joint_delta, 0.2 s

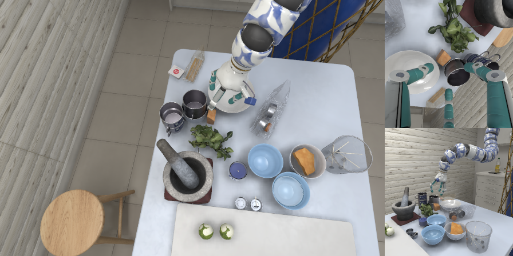R joints -19 6 -22 22 126 31 -118, 632 153 160, 27 -8 -96, 71 -66 26, 68, tips 0 -42 146, 37 21 147, -37 21 147. Torso joints 803. Camera 884 370 761, -19 -29 -94, -80 60 -2

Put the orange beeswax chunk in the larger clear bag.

R495500504501507501502501i500500500m500500500 T492
